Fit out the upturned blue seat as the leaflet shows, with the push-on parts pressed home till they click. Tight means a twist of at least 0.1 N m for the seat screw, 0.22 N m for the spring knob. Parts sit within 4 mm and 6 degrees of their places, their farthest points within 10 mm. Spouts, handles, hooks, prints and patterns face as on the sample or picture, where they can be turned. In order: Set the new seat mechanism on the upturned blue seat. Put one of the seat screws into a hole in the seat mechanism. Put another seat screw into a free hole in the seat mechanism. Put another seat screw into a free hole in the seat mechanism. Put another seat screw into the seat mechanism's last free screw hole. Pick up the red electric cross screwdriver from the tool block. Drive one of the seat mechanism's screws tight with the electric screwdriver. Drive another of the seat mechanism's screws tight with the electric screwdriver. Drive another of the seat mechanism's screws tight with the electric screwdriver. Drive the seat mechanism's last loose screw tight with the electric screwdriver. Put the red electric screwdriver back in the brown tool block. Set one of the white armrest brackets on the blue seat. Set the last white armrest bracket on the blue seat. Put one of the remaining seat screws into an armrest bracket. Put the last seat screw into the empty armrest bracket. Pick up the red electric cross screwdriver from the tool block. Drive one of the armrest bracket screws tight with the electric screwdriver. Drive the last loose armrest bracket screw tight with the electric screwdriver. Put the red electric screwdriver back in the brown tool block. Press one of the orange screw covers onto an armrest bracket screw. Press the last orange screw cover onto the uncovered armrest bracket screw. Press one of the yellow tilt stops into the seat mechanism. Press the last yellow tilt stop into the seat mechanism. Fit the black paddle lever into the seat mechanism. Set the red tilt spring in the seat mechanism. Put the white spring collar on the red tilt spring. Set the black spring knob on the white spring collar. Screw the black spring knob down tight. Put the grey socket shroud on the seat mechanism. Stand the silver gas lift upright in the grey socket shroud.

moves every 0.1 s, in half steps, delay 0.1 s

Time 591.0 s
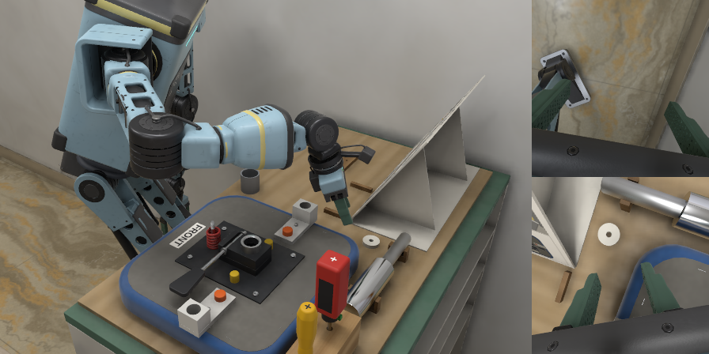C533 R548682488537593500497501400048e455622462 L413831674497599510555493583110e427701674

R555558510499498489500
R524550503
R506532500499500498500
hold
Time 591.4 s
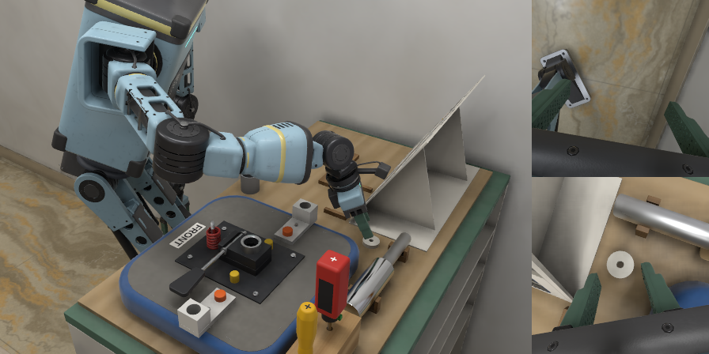C533 R556691490541591500498501400048e461626465 L413831673497599510555494583110e427701674

hold
hold
R502508499500494500500
R506516500499486502500
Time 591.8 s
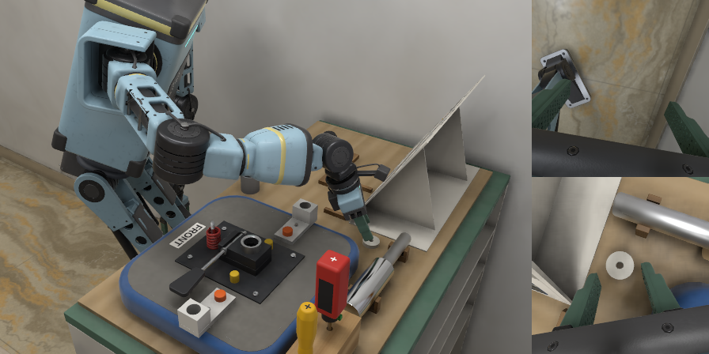C533 R556693490542591500499500400048e461627466 L413831673497599510555494583110e427701673

R510522501499482502500
R514526502499482502500
R512526502499488502500
R510522501
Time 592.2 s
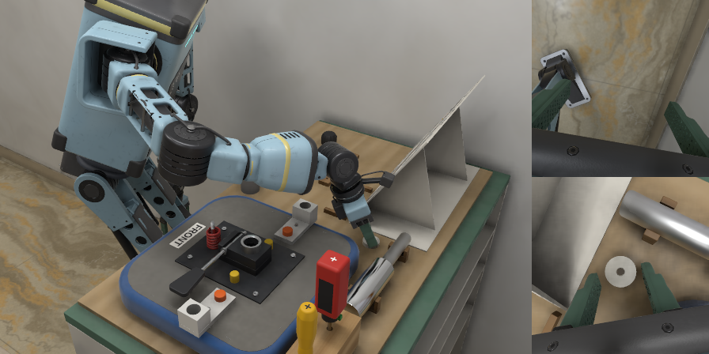C533 R558697490540591504510500401048e463628467 L413831673497599510555494583110e427701673

R506514500
R502508501
hold
hold
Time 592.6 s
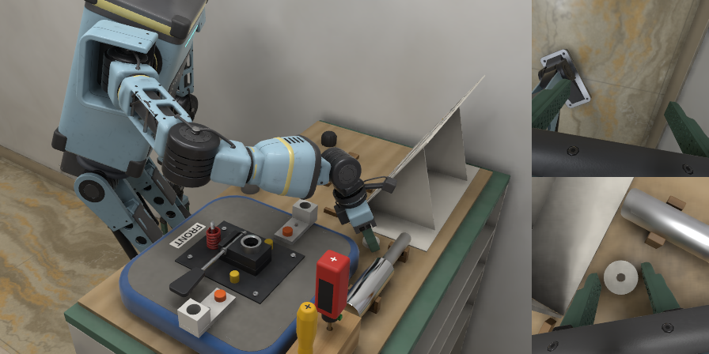C533 R559700490540592505511500401048e465630468 L413831673497599510555494583110e427701673

R500500500500500500460
R500500500500500500460
R501500498500500500460
R500500500500500500490
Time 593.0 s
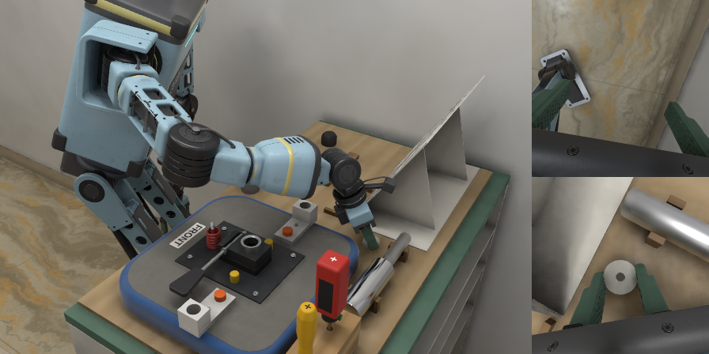C533 R559700490540592505511500401034e465630468 L413831673497599510555494583110e427701673

R500500500502500501490
R500500500500500500490
R500500500500500500500
hold
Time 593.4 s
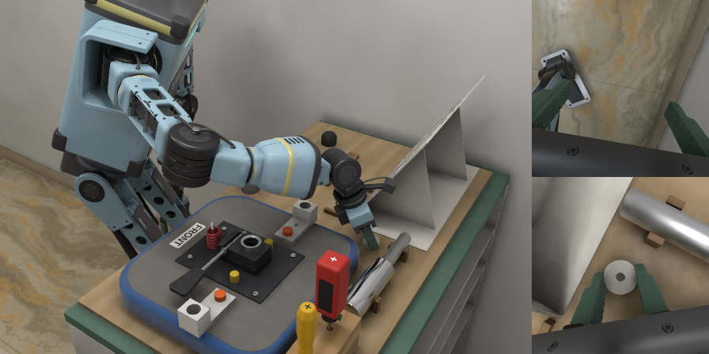C533 R559700490540592505511500401034e465630468 L413831673497599510555494583110e427701673

hold
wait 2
R500478500
R496454499500498500500
R485428495500494500500e478466483
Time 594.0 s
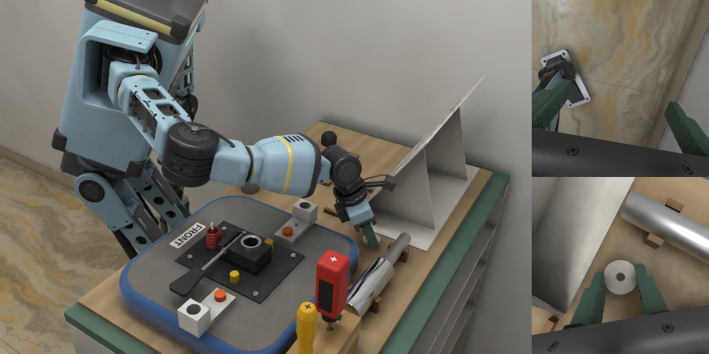C533 R559695490540591505512500401034e464628467 L413831673497599510555494583110e427701673

R466416494500490500500e463460477
R443414487500484500500 Le497500495
R424424483500478500500
R410442481501472502500
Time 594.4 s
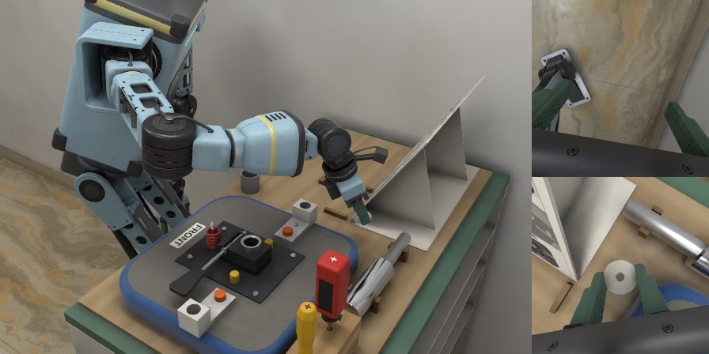C533 R550680488540591508521500402034e456622463 L413831673497599510555494583110e426700672

R404446480501470502500
R396458477499468502500
R394464477500468500500
R392472478502470501500
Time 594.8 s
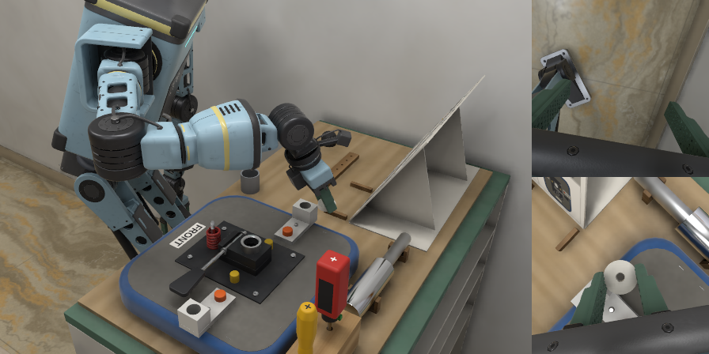C533 R529669484537591517542500409034e436619456 L413831673497599510555494583110e426701673

R390478478501470502500
R388486475499468502500
R388494475499468502500e399498510
R387502475499468502500e401504516
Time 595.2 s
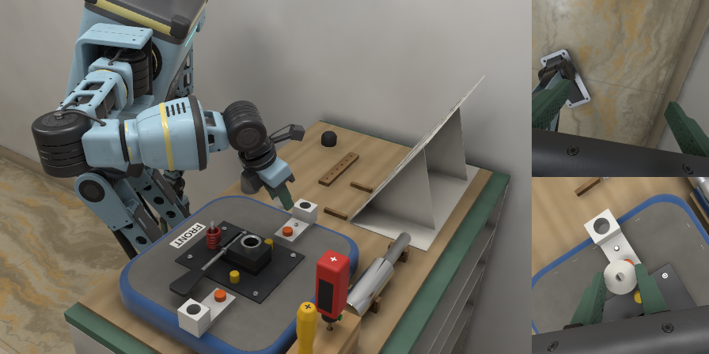C533 R505664478532591525561500421034e414617455 L413831673497599510555494583110e426701673

R388508475501470502500
R392514476501472502500
R402516479499472502500
R425512484499478502500e443504523
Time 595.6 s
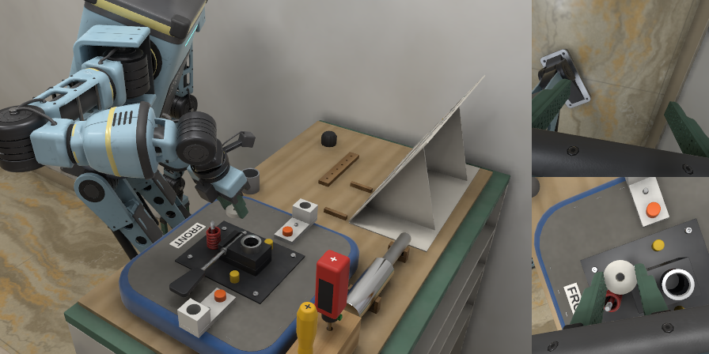C533 R482666473525591532577501436034e393617460 L413831673497599510555494583110e426701673

R449510489499486502500
R475506494
R492502498500498500500
hold
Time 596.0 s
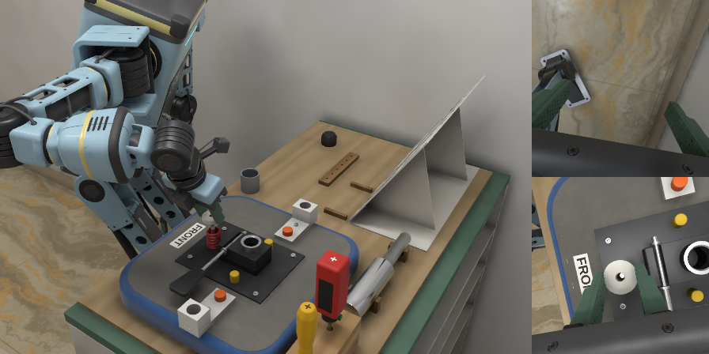C533 R473668471522592533582501443034e384617464 L413831673497599510555494583110e426700672

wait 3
R502502499
R502504499502500501500
R502508501
R500514500
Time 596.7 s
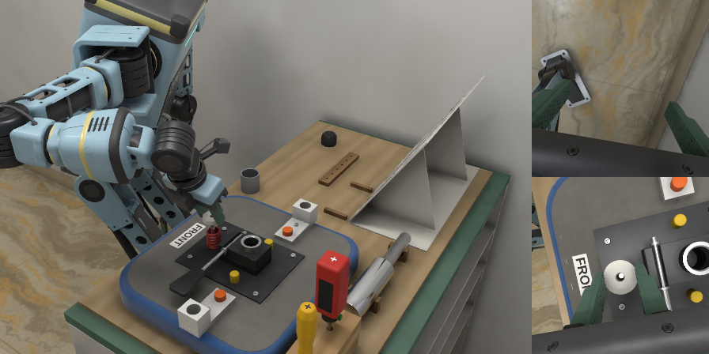C533 R473668471522591534582501443034e384617464 L413831673497599510555494583110e426701672

R500516500
R500518500
R500518500
R500516500
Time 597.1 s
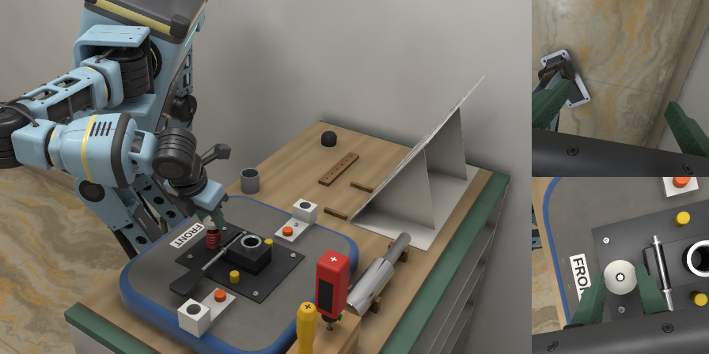C533 R473672471522591534582501443034e385617463 L413831673497599510555494583110e426701672

R500516500
R500514500
R500508500
hold
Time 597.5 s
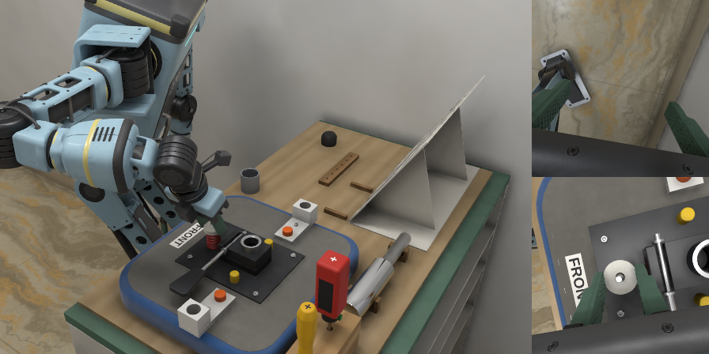C533 R473675471522591534582501443034e385617463 L413831673497599510555494583110e426701672

R500502500
hold
R500502500500500500510
hold
hold
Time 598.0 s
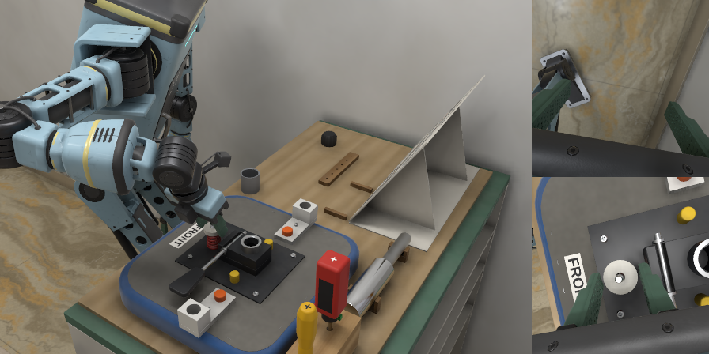C533 R473675471522591534582501443044e385617463 L413831673497599510555494583110e426701672

hold
R500496500
R502480501
R507466506
R530474532498502501500e524504488
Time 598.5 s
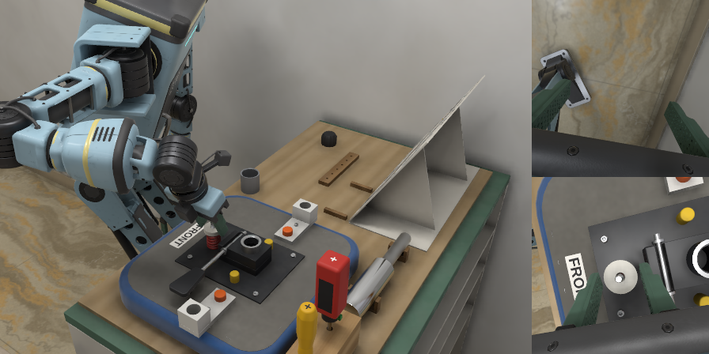C533 R473672471522591534582501443044e385616463 L413831673497599510555494583110e426701672

R558494559495504503517e555504477 Le504502507
R572508574494504505500e578500471
R575512579494504507500e592500471
R574512582494504505500 Le500500500
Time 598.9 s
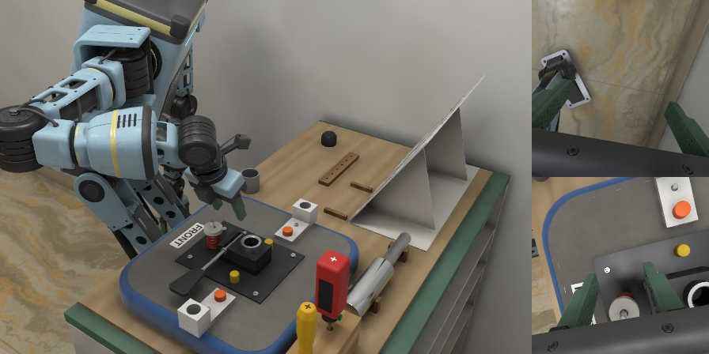C533 R483671482521593531581501442060e395617459 L412831673497599510555494583110e426701673

R571514584494504505500
R564514588494504505500
R561514591494504505500
R556512594494504505500
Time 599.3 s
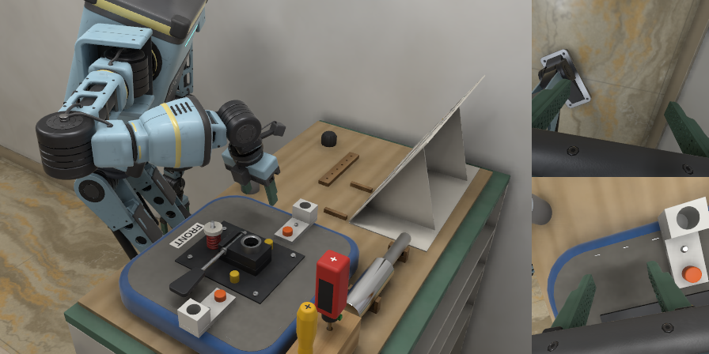C533 R498674500517595526579502439061e418618455 L413831673497599510555494583110e426701673

R551514596494506505500
R548514598494506505500e618506523
R546514599494504505500e619502533
R546512599494504505500
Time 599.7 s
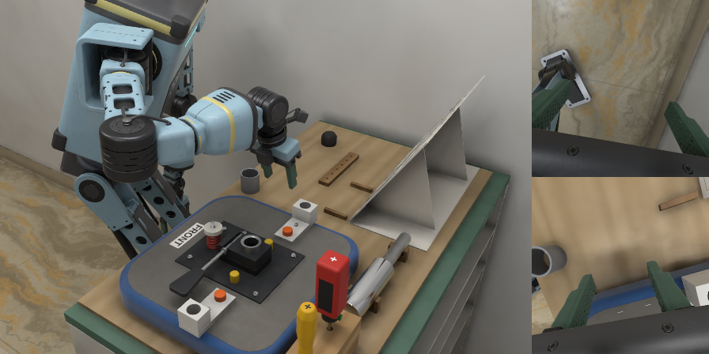C533 R510677523514597520577502436061e450620460 L413831673497599510555494583110e426701673

R543514600494504505500
R543514600494504505500
R544512599494504505500
R544512599494504505500e597504581
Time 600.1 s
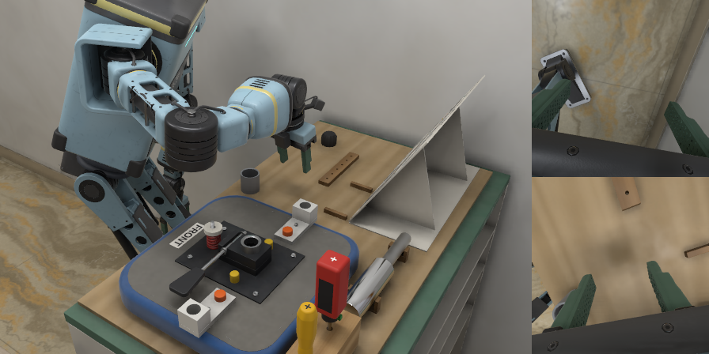C533 R518680542511598516575502434061e469622470 L413831673497599510555494583110e426701673

R544512599494504505500e590500589
R545512601494504505500e582502595
R543514600494504505500
R544514599493504504500
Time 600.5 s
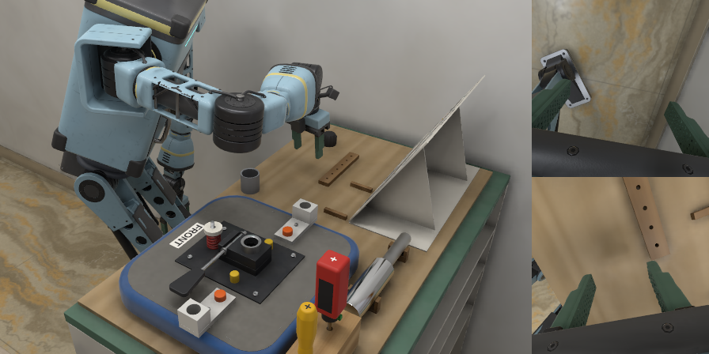C533 R528683564507599511573502432061e489623489 L413831673497599510555494583110e426701673

R544514599493504504500
R544514599494504505500
R542512598494504505500
R540512596494504505500
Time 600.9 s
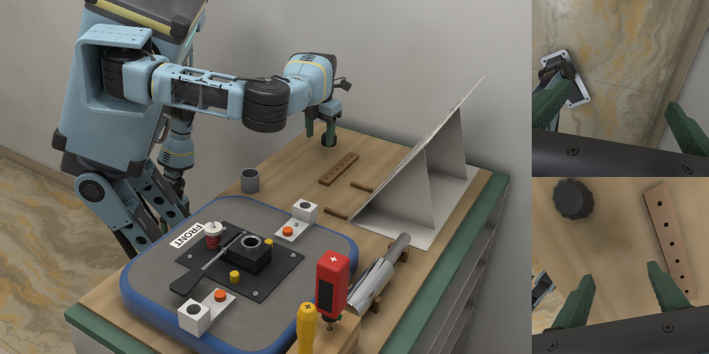C533 R537686585503600505571501429061e501625514 L413831673497599510555494583110e426701673

R538512589494504505500
R530510567
R520506546498502501500
R510502522
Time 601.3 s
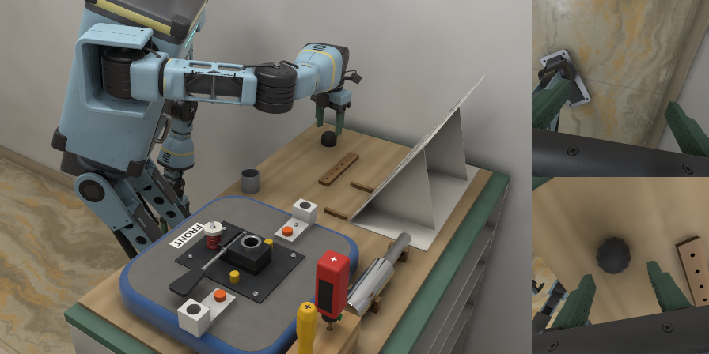C533 R545688605500600501569501427061e504626541 L413831673497599510555494583110e426701673

R504500507
R502500499
hold
hold
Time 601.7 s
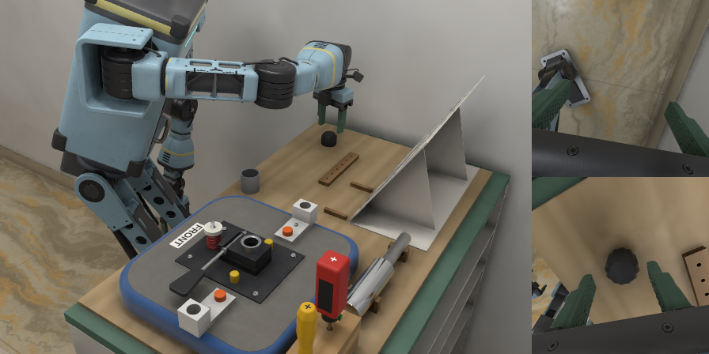C533 R546689607500600501569501427061e504626542 L413831673497599510555494583110e426701673

hold
R497520497
R494540492500498500500
R494548492
R499542498
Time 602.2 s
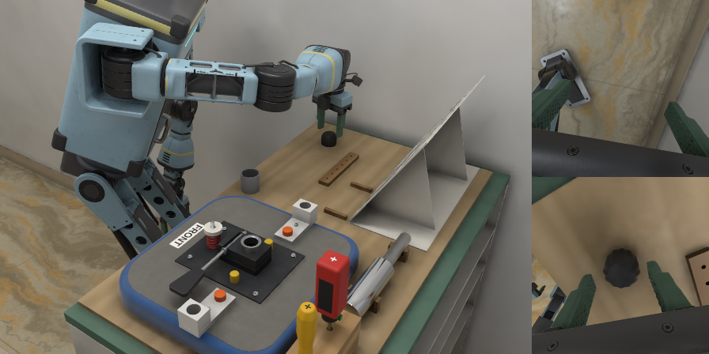C533 R546694606500600501569501428061e504630541 L413831673497599510555494583110e426701673

R500528500
R499512502
hold
R500502500
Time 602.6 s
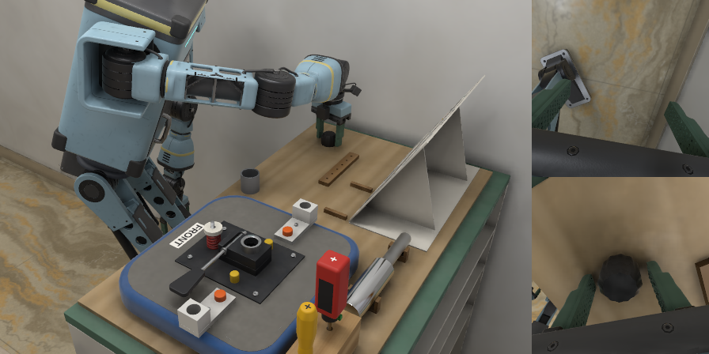C533 R545699606500600501569501428061e504632542 L413831673497599510555494583110e426701673

R500500500500500500460
R500500500500500500460
R500500500500500500460
R500500500500500500490
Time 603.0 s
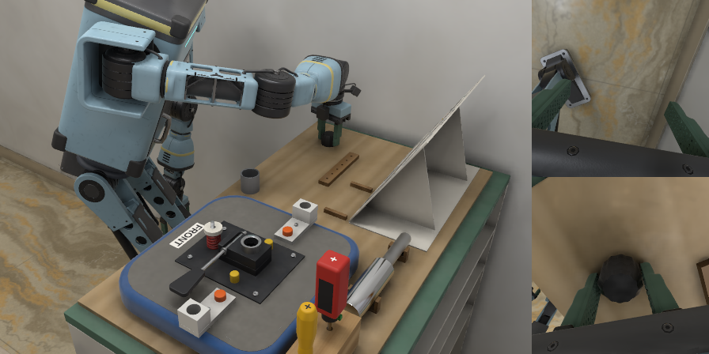C533 R545699606500600501569501428045e504632542 L413831673497599510555494583110e426701673

R500500500500500500490
R500500500500500500490
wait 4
R494490486
R486482469500498500500
R477476443
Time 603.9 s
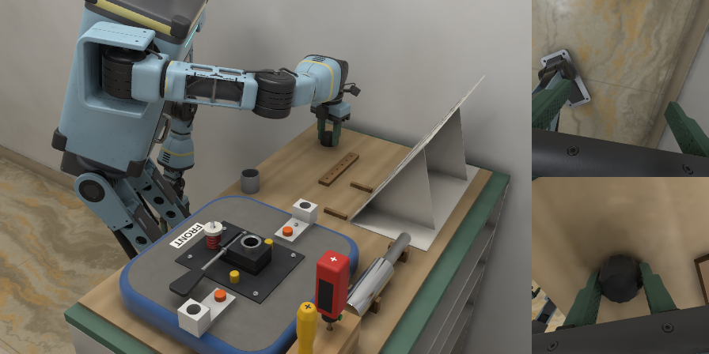C533 R544697603500600501570501428044e504631537 L413831673497599510555494583110e426701673

R465476421500496500500
R459476406500496500500
R456476401500496500500e478476391
R456476401499496502500
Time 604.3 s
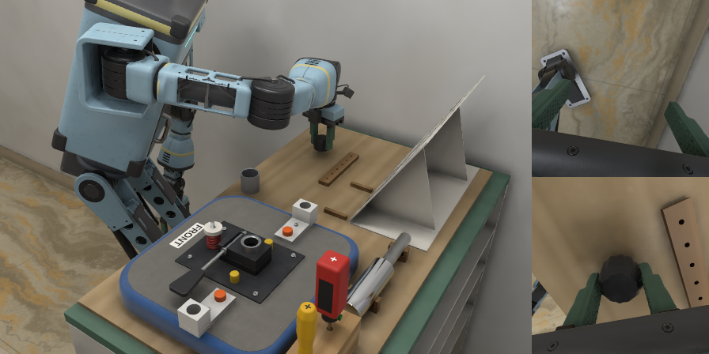C533 R537693587501600501571500430044e502628521 L413831673497599510555494583110e426701673

R456474401499496502500
R456476401499496502500
R457476400500496500500
R456476401500496500500
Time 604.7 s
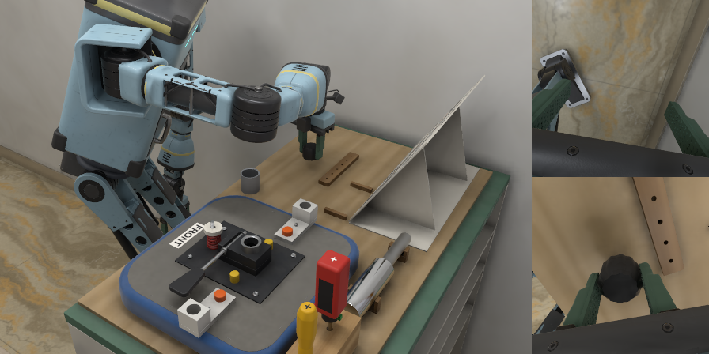C533 R528688565500600501573500432044e495624499 L413831673497599510555493583110e427701674

R456476401499496502500
R456476401499496502500e430480421
R458476402499496502500e424480425
R458476402499496502500e418484432
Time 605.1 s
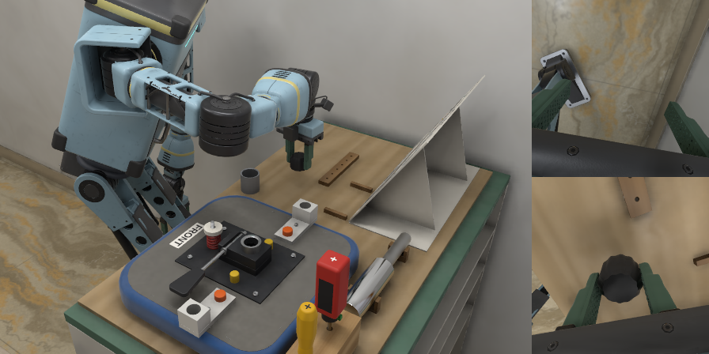C533 R519682544500600501575501434044e480621480 L413831673497599510555494583110e426701674

R456478401498496501500 Le499500498
R456476401498496499500
R456478403500496500500
R456474403500496500500
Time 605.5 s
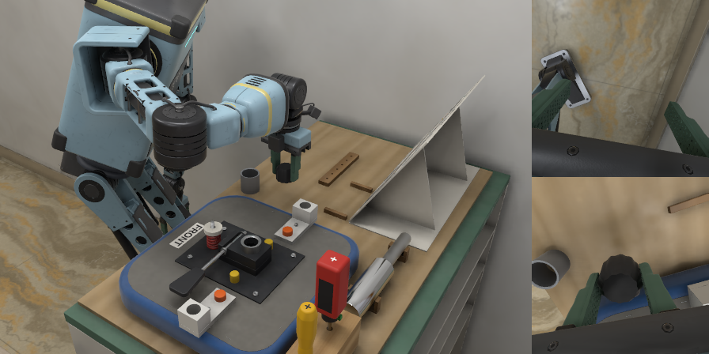C533 R510677523500600501577501437044e461618465 L412831673497599510555494583110e426701673

R454476403499496502500
R451476404499496502500
R446476407
R441476411498496499500
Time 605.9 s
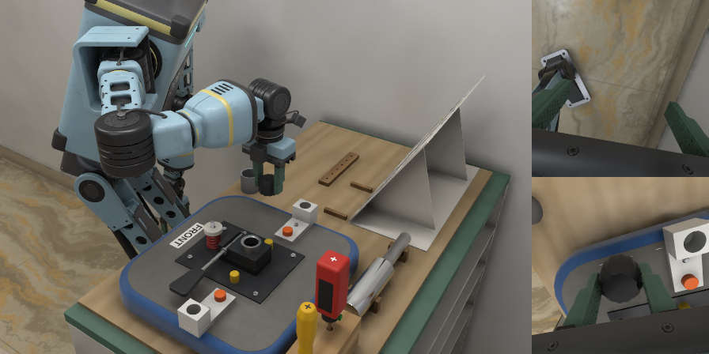C533 R498671499500600502579501439044e433617456 L413831673497599510555494583110e426701673

R434476414498496499500
R430476419499496502500
R427478422499496502500e400508506
R428478426e404514513
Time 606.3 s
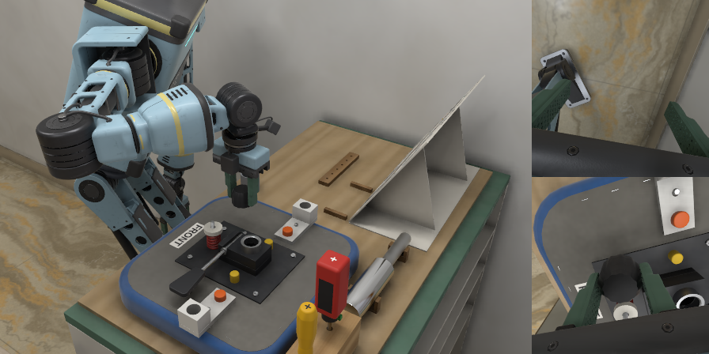C533 R483666481500600501581501442044e410618456 L413831673497599510555494583110e426701673

R434482434500496500500
R454500453
R474518474
R491518489
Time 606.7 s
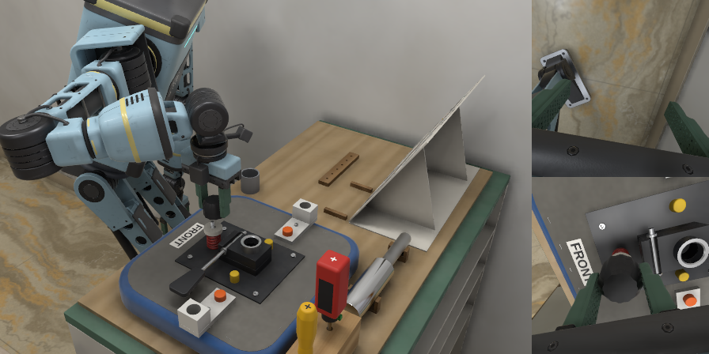C533 R473665471500600502582501443044e398620458 L413831673497599510555493583110e426701673

hold
hold
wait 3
R501500502
hold
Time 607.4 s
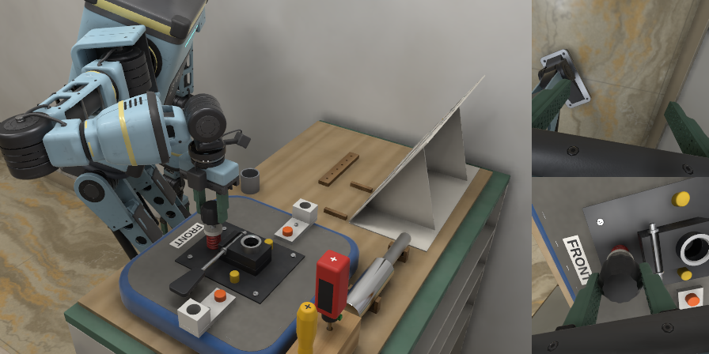C533 R473667471500600501582501443044e397620459 L413831673497599510555494583110e426701673

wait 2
R498500499
R499504498499500502500
R499510498
R500516500
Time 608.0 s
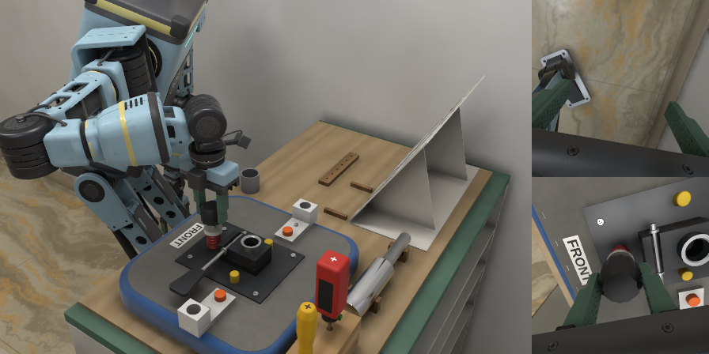C533 R473668471499600501582501443044e397620459 L413831673497599510555494583110e426701673

R500518500
R500516500
hold
R500502500
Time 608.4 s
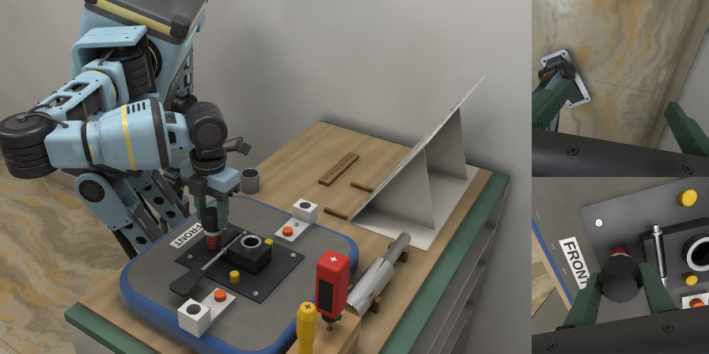C533 R472671471499600501582501443044e397619459 L413831673497599510555494583110e426701673

R500502500
hold
R500502500500508500500
R500502500500544500500
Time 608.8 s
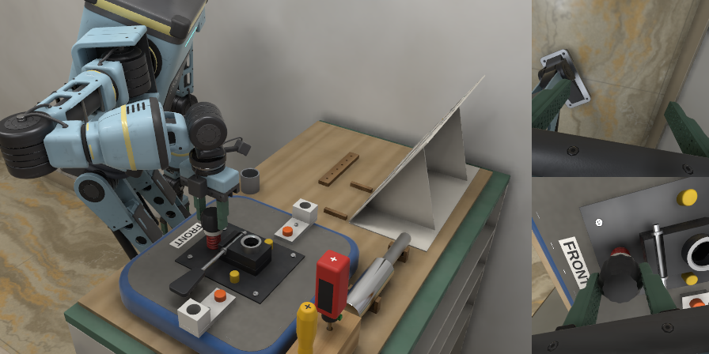C533 R472671471499600501582501443044e396619459 L413831673497599510555494583110e426701673

R500502500500584500500e500504500
R500502500500604500500
R500502500500608500500
R500502500500608500500e500502500
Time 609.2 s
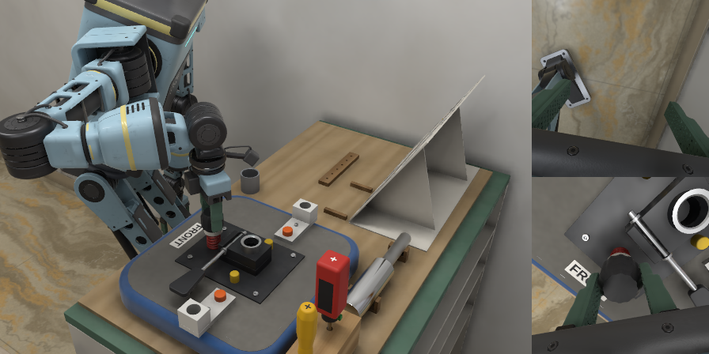C533 R472671471499600501525501403044e396619459 L413831673497599510555494583110e426701673

R500502500500608500500
R501502498500608500500
R501502498500608500500e500502500
R501502498500608500500
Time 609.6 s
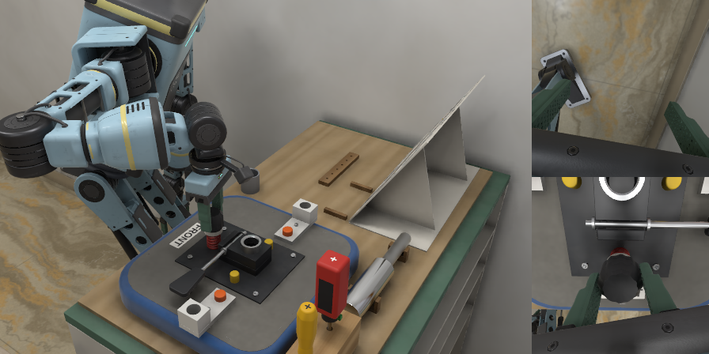C533 R472671471500600501457501410044e396619459 L413831673497599510555494583110e426701673

R501502498500608500500
R501502498500608500500e502502499
R501502498500608500500 Le497500497
R501502498500608500500
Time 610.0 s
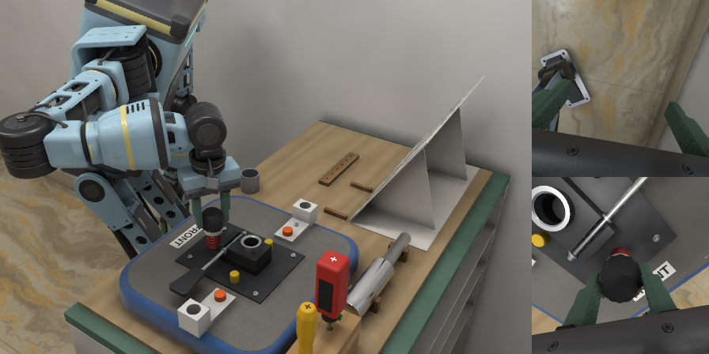C533 R473671471500600501405500468044e396619459 L413831673497599510555494583110e426701673

R501502498500608500500
R501502498500608500500e500500500
R501502498500608500500
R499502498500608500500
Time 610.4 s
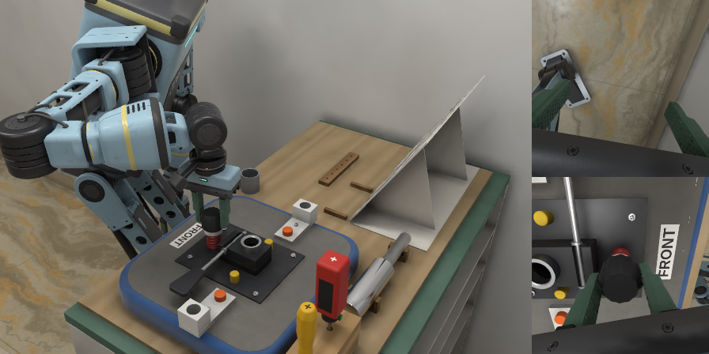C533 R473671471499600501411499546044e396619459 L413831674497599510555494583110e426701673

R499502498500600500500e500502500
R499502498500564500500
R498502499500524500500
hold
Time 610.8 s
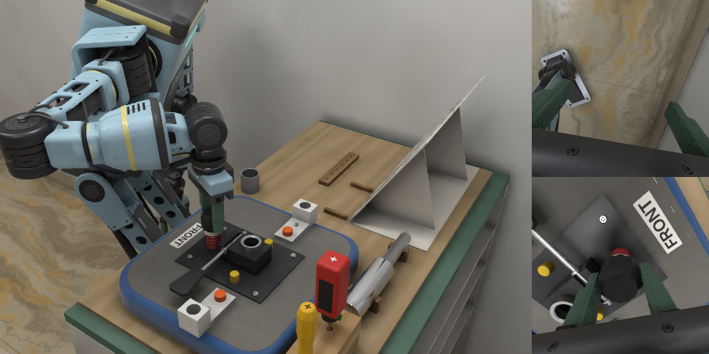C533 R473671471500600501451499587044e396620459 L413831673497599510555494583110e426701673

R498502499500500500500
hold
hold
R498502499500498500510
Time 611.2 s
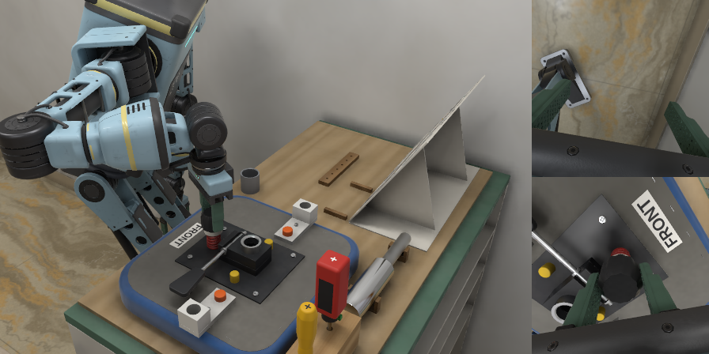C533 R473671471500600501452499588044e396620459 L413831673497599510555494583110e426701673

hold
hold
hold
R502500501500486500500
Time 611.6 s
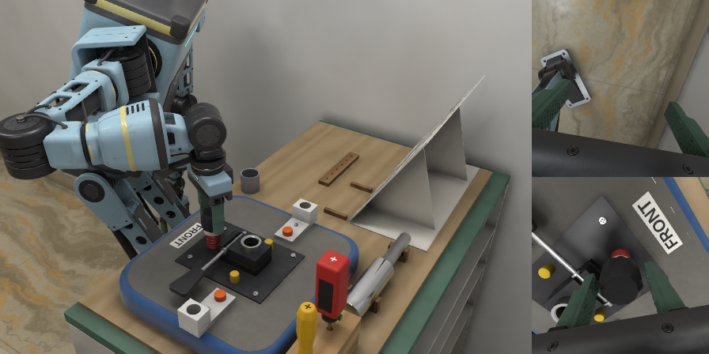C533 R472672471500600501451499587054e396620459 L413831673497599510555494583110e426701673

R500500500500446500500
R500500500500408500500
R500500500500392500500e500504500
R500500500500390500500
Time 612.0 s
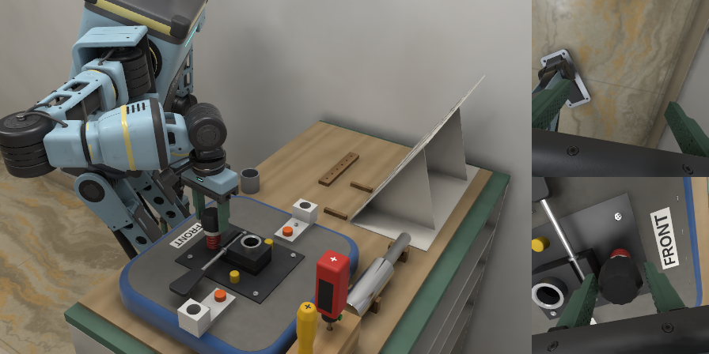C533 R472672471500600501412499547054e396619459 L413831673497599510555494583110e426701673

R500500500500390500500
R500500500500390500500e504502499
R500500500500388500500
R501500498500388500500
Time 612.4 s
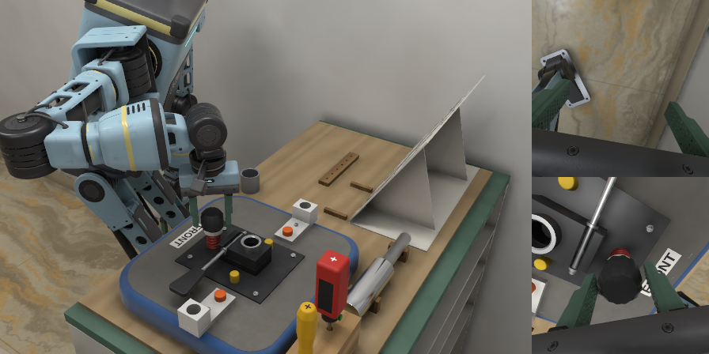C533 R473671471499600501406500467054e396619459 L413831673497599510555494583110e426701673

R500500500500390500500e500502500
R500500500500390500500
R500500500500390500500
R500500500500390500500e500502500
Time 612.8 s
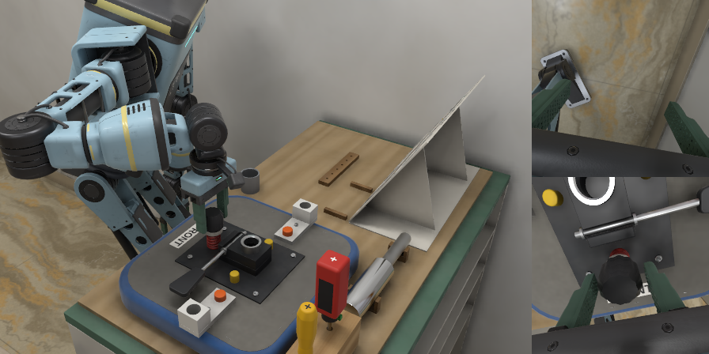C533 R472672470499600501451500413054e397619459 L413831673497599510555494583110e426701673

R500500500501388498500
R500500500501390498500
R500500500500390500500e504502499
R500500500500390500500
